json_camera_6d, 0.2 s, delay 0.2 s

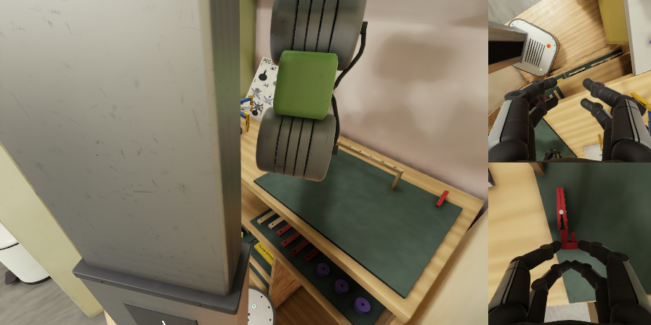R 208 -39 885, 0 80 59, 51 51 -69, 23, tips 18 -19 146, 18 20 146, -18 9 146, -18 -4 147. L -206 -102 811, 5 79 61, -21 -58 78, 39, tips 18 27 147, 18 -27 146, -18 -27 147, -18 27 146. Base. Camera 558, 0 -80 -60
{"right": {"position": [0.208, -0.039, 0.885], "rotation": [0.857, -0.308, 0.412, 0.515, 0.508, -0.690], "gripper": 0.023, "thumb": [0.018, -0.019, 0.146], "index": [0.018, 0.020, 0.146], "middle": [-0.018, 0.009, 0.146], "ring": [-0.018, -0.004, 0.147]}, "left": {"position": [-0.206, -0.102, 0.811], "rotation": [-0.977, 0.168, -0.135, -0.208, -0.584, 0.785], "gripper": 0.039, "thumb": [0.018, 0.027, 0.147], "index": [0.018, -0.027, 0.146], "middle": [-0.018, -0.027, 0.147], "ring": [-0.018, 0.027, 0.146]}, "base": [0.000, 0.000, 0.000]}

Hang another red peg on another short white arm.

{"right": {"position": [0.227, -0.045, 0.876], "rotation": [0.779, -0.374, 0.503, 0.627, 0.461, -0.628], "gripper": 0.008, "thumb": [0.018, -0.017, 0.146], "index": [0.018, 0.017, 0.146], "middle": [-0.018, 0.005, 0.145], "ring": [-0.018, 0.000, 0.145]}, "left": {"position": [-0.206, -0.102, 0.810], "rotation": [-0.977, 0.167, -0.135, -0.208, -0.584, 0.784], "gripper": 0.039, "thumb": [0.018, 0.028, 0.146], "index": [0.018, -0.027, 0.146], "middle": [-0.018, -0.027, 0.147], "ring": [-0.018, 0.027, 0.146]}, "base": [0.000, 0.000, 0.000]}
